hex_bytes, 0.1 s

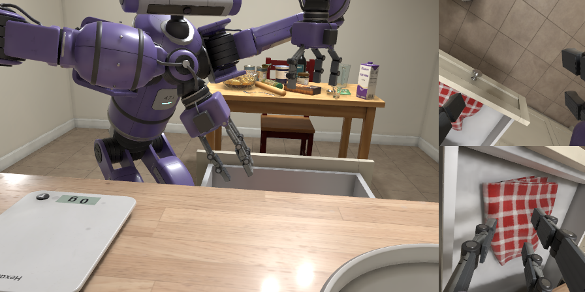R 44 318 779, 50 86 -6, 86 -50 -8, 45. L 245 175 1020, 0 100 0, 78 0 63, 128. Camera 1191, 1 33 95, 100 -3 0

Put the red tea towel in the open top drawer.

7FE8436DB80080080056B800800800800800800000
